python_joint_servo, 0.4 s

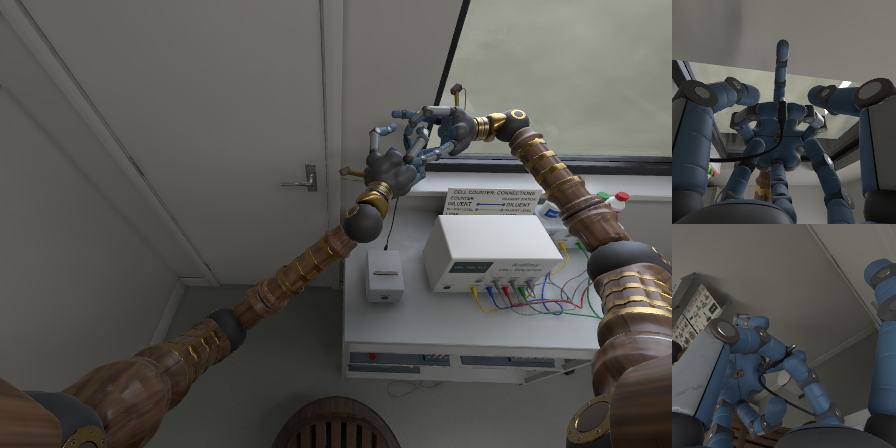R joints 52 65 -70 75 143 -78 102, 760 -186 1347, -5 100 -7, 0 -7 -100, 4, tips 0 -11 162, 115 0 177, 0 12 162, -116 0 177. L joints 15 29 -65 117 -29 -49 -80, 728 -182 1347, 89 -44 9, 30 75 59, 79, tips 0 50 179, 50 0 179, 0 -49 179, -50 0 179. Torso joints 515. Base. Head 0 50. Camera 116 -3 1755, 64 0 -77, 0 -100 0
right.servo_j([0.909, 1.135, -1.228, 1.313, 2.504, -1.361, 1.774])
right.gripper.move(0.004)
right.move_thumb(0.000, -0.011, 0.162)
right.move_index(0.115, 0.000, 0.177)
right.move_middle(0.000, 0.012, 0.162)
right.move_ring(-0.116, 0.000, 0.177)
left.servo_j([0.262, 0.512, -1.140, 2.050, -0.505, -0.855, -1.400])
left.gripper.move(0.079)
left.move_thumb(0.000, 0.050, 0.179)
left.move_index(0.050, 0.000, 0.179)
left.move_middle(0.000, -0.049, 0.179)
left.move_ring(-0.050, 0.000, 0.179)
torso.move(0.515)
base.move(0.000, 0.000, 0.000)
head.move(0.001, 0.874)

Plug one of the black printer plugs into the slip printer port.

right.servo_j([0.910, 1.134, -1.229, 1.315, 2.504, -1.359, 1.775])
right.gripper.move(0.000)
right.move_thumb(0.000, 0.005, 0.148)
right.move_middle(0.001, -0.013, 0.139)
right.move_ring(-0.116, 0.000, 0.176)
left.servo_j([0.244, 0.532, -1.126, 2.020, -0.502, -0.846, -1.386])
left.gripper.move(0.080)
left.move_middle(0.000, -0.050, 0.179)
